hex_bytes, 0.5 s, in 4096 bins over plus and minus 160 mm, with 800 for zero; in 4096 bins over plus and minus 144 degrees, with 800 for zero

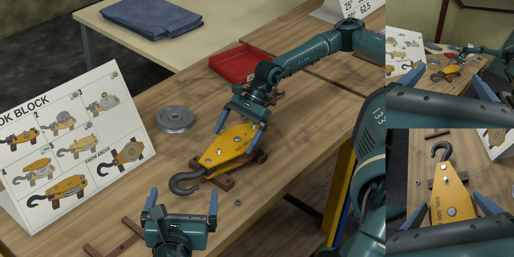R 113 916 1077, -45 77 -45, -72 -2 69, 110. L -19 735 693, 13 7 99, 99 -7 -12, 110. Base. Camera 996, 0 63 78, 100 0 0

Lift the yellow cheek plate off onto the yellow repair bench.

80F8017EE80080080038F800800800800800800000800800800
